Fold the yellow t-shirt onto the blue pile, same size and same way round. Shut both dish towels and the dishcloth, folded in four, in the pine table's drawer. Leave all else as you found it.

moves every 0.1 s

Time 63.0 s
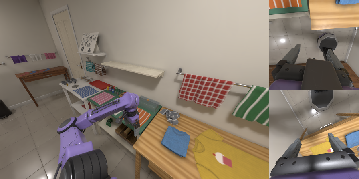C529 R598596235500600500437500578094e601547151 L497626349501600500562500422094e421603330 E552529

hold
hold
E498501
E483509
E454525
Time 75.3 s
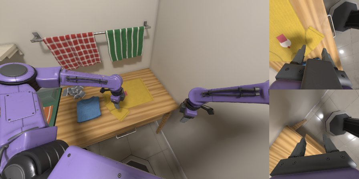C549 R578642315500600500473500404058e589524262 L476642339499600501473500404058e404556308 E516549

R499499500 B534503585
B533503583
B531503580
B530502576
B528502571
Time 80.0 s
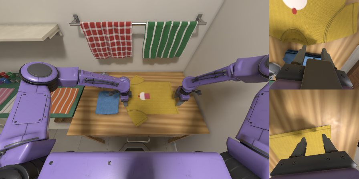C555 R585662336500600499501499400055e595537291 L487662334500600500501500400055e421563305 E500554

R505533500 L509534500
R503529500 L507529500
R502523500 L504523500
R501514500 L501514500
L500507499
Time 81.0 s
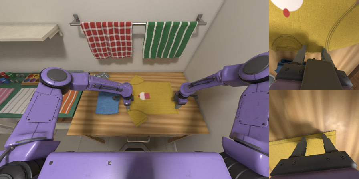C555 R587675336500600500501500400055e595546296 L489675334500600500501500400055e427570308 E500554

R500510500 L500511500e501510501
R500508500
hold
hold
L500503500
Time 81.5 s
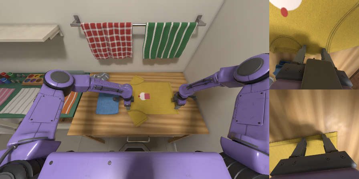C555 R587678336500600500501500400055e595549298 L490678335500600501501501400055e427573308 E500554

hold
hold
R500502500500500500492 L500503500499500500492
hold
hold
hold
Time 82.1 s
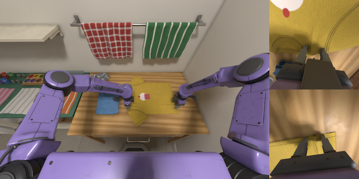C555 R587678336500600500501500400047e594549298 L490678335500600500501500400047e427573308 E500554

R500503500500500501492 L500503500500500500492
hold
R500502500500500500492 L499502500500500500492
hold
R500502500500500500492 L499503500499500500492
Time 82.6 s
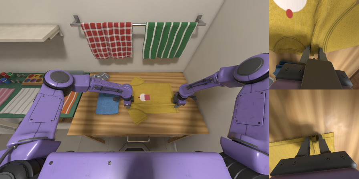C555 R587678336500600500501500400023e594549298 L490678335500600501501501400023e427573308 E500554

hold
hold
hold
R500503500499500500492 L500503500500500501493
hold
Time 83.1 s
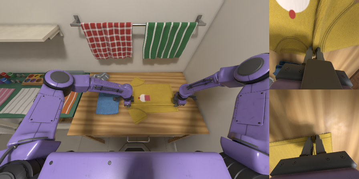C555 R587678336500600500501500400015e595549298 L490678335500600501501501400016e427573308 E500554

hold
hold
hold
R500502500500500500493 L499503500499500500493
hold
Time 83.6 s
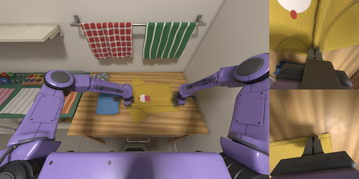C555 R587678336500600500501500400008e595549298 L490678335500600501501501400009e428573308 E500554

hold
hold
R500503500500500501495 L499503499500500500495
hold
hold
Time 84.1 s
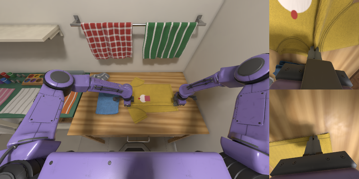C555 R587678336500600500501500400003e595549298 L490678335500600501501501400005e427573308 E500554

hold
hold
R500496499499500500500 L500496499498499500500
R501489498498500500500 L500489498497499500500
R501479497496500500500 L500479497496500500500
R501470495495500500500 L499470495495500500500
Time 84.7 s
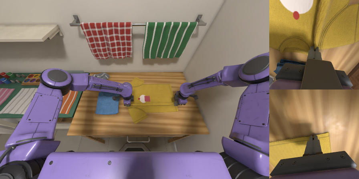C555 R587674335500600498502498400003e595547296 L489674334500600498502498400005e426571307 E500554

R500465494494500500500 L500465493495500500500e492483497
R500464492494500499500 L500464492494500500500e490484496
R500465491492500500500 L500464491492500500500
R500465490490500500500 L500464490489500500500
R500465488488500500500 L500465488488500500500
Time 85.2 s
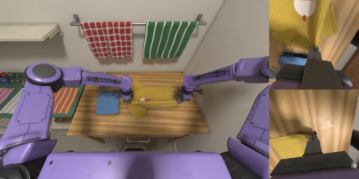C555 R587659332500599488501488401003e598537290 L490659330501599488502488401005e423564306 E500554

R500465486487500500500 L500465486487500500500
R500465484487500500500 L501465484488500500500
R500465483487500500500 L501465483487501500500e496490497
R500465482487500500500 L500466482487501500500
R501466481487500499500 L500466482487500500500
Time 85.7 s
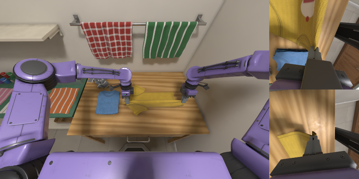C555 R587645326500596471501471404003e598531285 L490645324501596471501471404005e421558304 E500554

R501466480487500499500 L500466481487500500500
R500466480487500500500 L500465480487500500500
R500466480487500500500 L500465479487500500500
R500466479487500500500 L500466479488500500500e497490496
R501466479487500500500 L501466480488500500500
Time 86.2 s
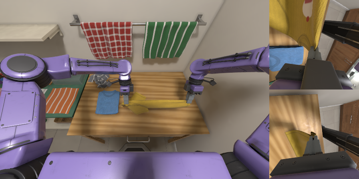C555 R587631317500590456501456410003e596526281 L490631316501590456502456410005e420553303 E500554

R501466480487500500500 L500467480487500500500
R501466480487500500500 L500466480487500500500
R500467479487500499500 L500466479487500500500
R500467478487500499500 L500467478487500500500
R500467477487500499500 L500467478487500500500
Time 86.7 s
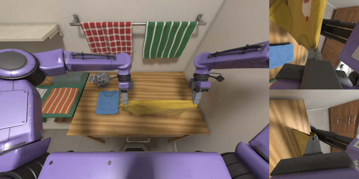C555 R587617309501581441501441419003e594521277 L490617307501581441502441419005e419548301 E500554

R500467477487500500500 L500468477487500500500e498492496
R500468477487500500500 L501468477487501500500e498493496
R501468477487500500500 L501468477487501500500
R501468477487500500500 L500467477487500500500
R501467477487500500500 L500467477488500500500
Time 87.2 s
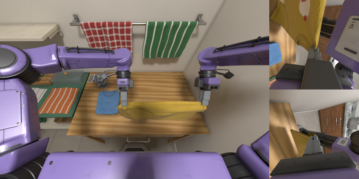C555 R587604300501570428501428430003e590516272 L490604298501569428501428431005e419544299 E500554

R500467477488500500500 L500467477488500500500
R500467478489500500500 L500467478489500500500
R500468479490500500500 L500468479489500500500
R501473483491500500500 L500473483491500500500
R500479487493500500500 L500479487
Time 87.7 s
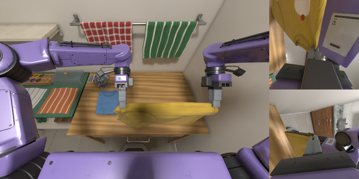C555 R587591292501559419501419441003e584511268 L490591290501559419501419441005e418540296 E500554

R500487492 L500487492496500500500
hold
hold
hold
hold
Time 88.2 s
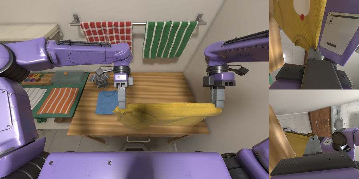C555 R587589290501557418501418443003e582510266 L490589289501557418501418443005e417538295 E500554

hold
hold
hold
hold
hold
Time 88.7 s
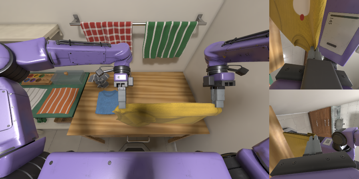C555 R587589290501557418501418443003e582510266 L490589289501557418501418443005e417538295 E500554

hold
hold
R500500500
hold
hold
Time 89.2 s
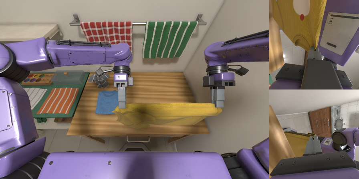C555 R587589290501557418501418443003e582510266 L490589289501557418501418443005e417538295 E500554

hold
hold
hold
hold
hold
hold
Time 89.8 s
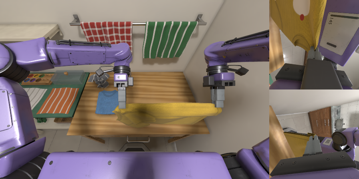C555 R587589290501557418501418443003e582510266 L490589289501557418501418443005e417538295 E500554

hold
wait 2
R500501500 L500501500
R500506501 L500506501
R500512503501500500500 L500513503501500500500
R500520506502500500500e514508509 L500521506502500500500e500511506
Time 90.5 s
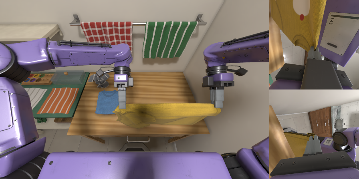C555 R587591290501557418501418443003e583510267 L490590289501557418501418443005e418539296 E500554

R500526510504500500500 L500526510504500500500e499513507
R500529513505500500500 L500529513505500500500
R500529515507500500500 L500529515507500500500
R500528517507500500500 L499528517507500500500
R500527519508500500500 L499527519508500500500
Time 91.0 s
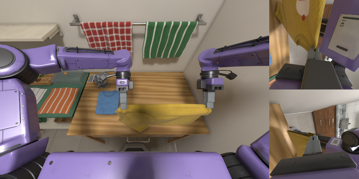C555 R587602295501562422501422438003e589515272 L490602294501563422501422437005e418544298 E500554

R499526521508500500500 L499525521508500500500
R499525523508499500500 L500525523508500500500
R500524525508500500500 L500524526508500500500
R500523527508500500500 L499524527508500500500
R500523528508500500500 L499523528507500500500
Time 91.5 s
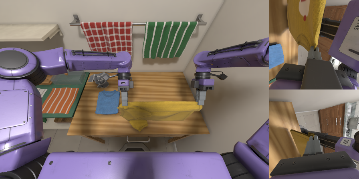C555 R587612305501570429501429430003e591521279 L490612304501570429501429430005e421548301 E500554

R499522529508500500500 L499523528507500500500e507513507
R499522529508500500500 L499522529508500500500e507513507
R499522530508500500500 L499522529508500500500e507513506
R499522530508500500500 L500522530508500500500e509512506
R500522530508500500500 L500522530508500500500e510512506
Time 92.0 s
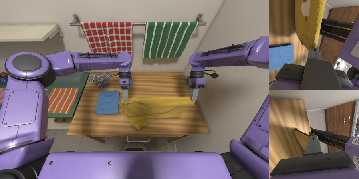C555 R587621317501577436501436423003e591527286 L490621315501577436501436423005e424553304 E500554

R500522529508500500500 L500522530508500500500e510512506
R500522529508500500500 L499522529508500500500e509512505
R500522529508500500500 L499523529508500500500e509513505
R499522528508500500500 L499523528508500500500e508513504
R499523528509500500500 L500523527509500500500
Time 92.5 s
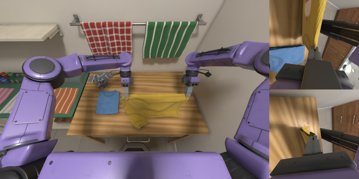C555 R587630329501583444501444417003e590534292 L490630327501583444501444417005e428558306 E500554

R499524527509500500500 L500523527510500500500
R500524527510499500500 L500523527510500500500
R500523527511500500500 L500523527510500500500
R500523528511500500500 L499523528511500500500
R499523528511500500500 L500523528511500500500
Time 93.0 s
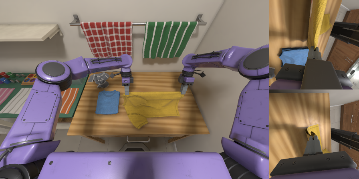C555 R587640340501590456501456410003e589541296 L489640338501589455501455411005e432563307 E500554

R499523528511500500500 L499523528511500500500
R499523528511500500500 L500524528511500500500
R500523527511500500500 L499524528511500501500e507514501
R500524527511500500500 L499524527511500501500e508516502
R500524527511500500500 L500523527511500500500
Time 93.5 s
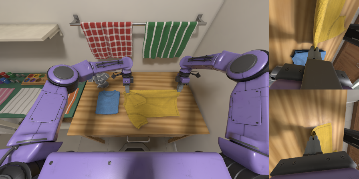C555 R586649351501595469501469405003e588548300 L489649350500595469501469405005e436568309 E500554

R500524527511500500500 L500524527511500500500
R500524527511500500500 L500524527511500500500
R500524526511500500500 L500524526511500500500
R499524525511500500500 L500525525511500500500
R499525524511500500500 L499525525511500500500
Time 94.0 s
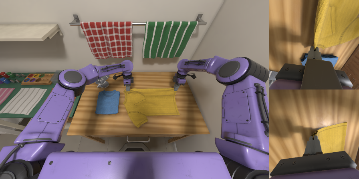C555 R586659362501598483501483402003e587556303 L489659361500598482501482402004e440574309 E500554

R499525523510500500500 L500526524511500500500
R500526522509500500500 L500526523510500500500
R500527521509500500500 L500527521509500500500
R500528520508500500500 L500527520508500500500
R500524517507500500500 L500523517507500500500
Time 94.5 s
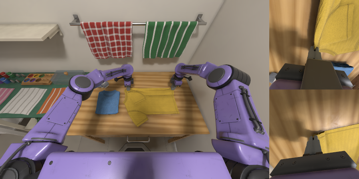C555 R586670371500600495501495400003e585566306 L489670370500600495501495400004e446582308 E500554

R500518513506500500500 L500518513506500500500
R500511508 L500511508
hold
hold
hold
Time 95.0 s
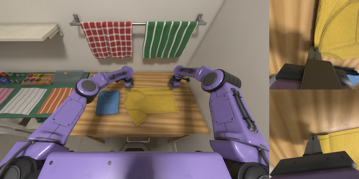C555 R586675375500600500501500400003e584571306 L489674373500600500501500400004e449586307 E500554

hold
R500500501500500500510 L500500501501500500510
R500499502500500500519 L500499502501500500518
R499499503 L500499503
R499499504500500500514 L500499504500500500514
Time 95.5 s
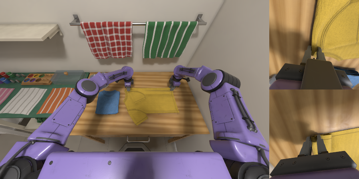C555 R586674375500600500501500400035e584571306 L489674374500600500501500400035e449586307 E500554

R500499505 L500499505
R500498505500500500503 L500498505500499500503
R500492504 L500492504
R500485502 L500485502500500500500
R500478500 L500478501
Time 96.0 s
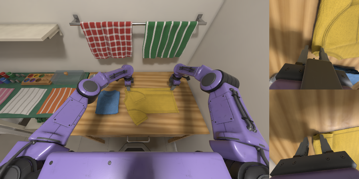C555 R586672377500600500501500400039e583572306 L489672375500600500502500400039e451586307 E500554

R500475499 L500475499
R500477499 L499477499e487485503
R500482499 L500482498
R500489499 L499489499
hold
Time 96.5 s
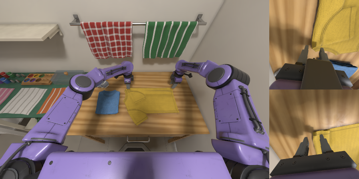C555 R586664377500600500501500400039e585564306 L489664375500600500501500400039e447580308 E500554

L500498500
hold
hold
R500495493 L503496491
R500491485 L506491480
R500485475 L509485466
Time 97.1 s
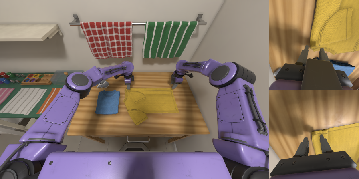C555 R586662374500600500501500400039e585561304 L490662371500600500501500400039e444578308 E500554

R500483466 L512483455
R501485461 L513485448e476465498
R500489459 L514490445e480472497
R501495460 L514495444
R501499460 L515498444
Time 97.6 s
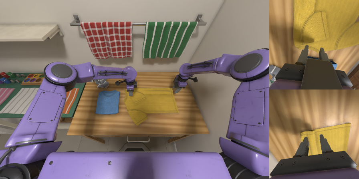C555 R586658359500600501501501400039e590546299 L496658351500600501501501400039e435565308 E500554

R500501460 L515501444
R500502459500500500497 L514503444499500500497
R500504459 L514505444e503485497
R500506459 L514506444e506489498
R500509459 L514509444e510492499
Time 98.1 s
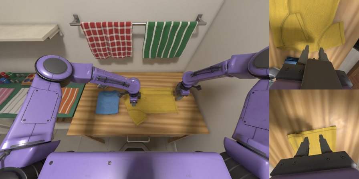C555 R587659343500600501501501400036e591537293 L501659329500600501501501400036e436557307 E500555

R500512459 L514512444e515493499
R501516459 L514516444e520494499
R500518460 L514518445e525497499
R500518466 L512518452e523501500
R500515473 L509515463
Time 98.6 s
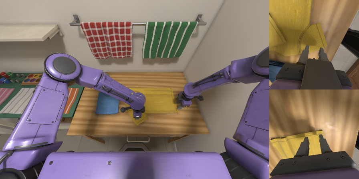C555 R587666327500600501501501400036e590534292 L507666307500600501501501400036e444555307 E500555

R500510484 L505509478
L502505489
hold
hold
hold
R499507501 L500507500
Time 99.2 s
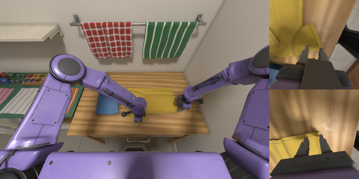C555 R587668324500600501501500400036e590535293 L508668303500600500501500400036e447556306 E500554

R499514501 L500514501
R499521501 L500520501
R499523502 L500522501
R499520501 L500520500
R500516501 L500516500
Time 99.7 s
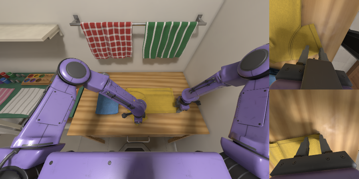C555 R586675324500600500501500400036e589541296 L508675303500600500501500400036e449560307 E500554

R500510500 L499510499
L500505500
hold
L500502500
hold
hold
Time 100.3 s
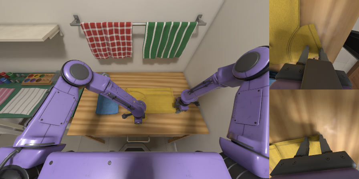C555 R587678325501600501501501400036e589543298 L508677304500600500501500400036e450562308 E500554

R500502501499500501493 L500502501500500500493
R500502503499500501490 L500502503500500500490e497505501
R500502505499500501492 L500502505500500500490
R500502506500500500490 L499502507500500500490
R500502506 L499502507
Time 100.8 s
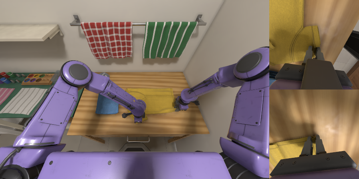C555 R586677326500600500501500400016e590543298 L508677305500600500501500400017e449562308 E500554

R500502506500500500492 L499502507500500500492
R500502506 L500502507
R500502506500500500495 L500502507500500500495
R500502506 L500502506
L500502505
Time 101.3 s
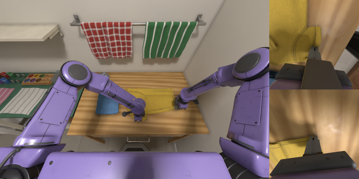C555 R586677328500600501501501400003e590544298 L508677307501600500502500400003e448563308 E500554

hold
hold
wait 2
R501499502499500500500 L500496503
R501497502497500500500 L500490505
R500493502496500500500 L500482508
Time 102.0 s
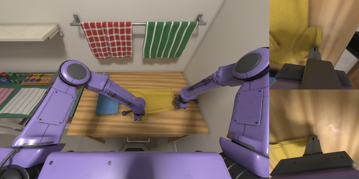C555 R586677329500600499502499400003e590544298 L508675308501600500502500400003e448562308 E500554

R500490501495500500500 L500475509
R499488501495500500500 L499472511e489485498
R500489501494500500500 L499471513e488487498
R500490503494500500500 L499472516e488489498
R500491504493500500500 L500473518e489490498
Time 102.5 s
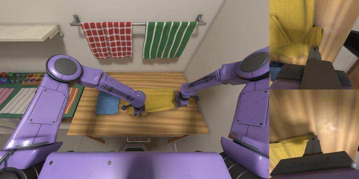C555 R586673329500600491502491400003e591543297 L508664313501600500502500400003e444556307 E500554

R500491505492500500500 L500473521
R500491505492500500500 L500474523
R500492505492500500500 L499477524
R499493505492500500500 L499482526
R500495506491500500500 L500488528499500500500
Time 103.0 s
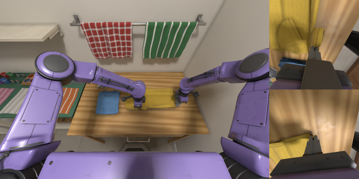C555 R586669331500598481502481402003e592544297 L508655323500600500501500400003e440553306 E500554

R500497507491500500500 L500495529
R500499508490500500500 L500499530498500500500e500515504
R500500508490500500500 L499502531498500500500
R500499508490500500500 L499503532497500500500
R499499508490500500500 L499503532
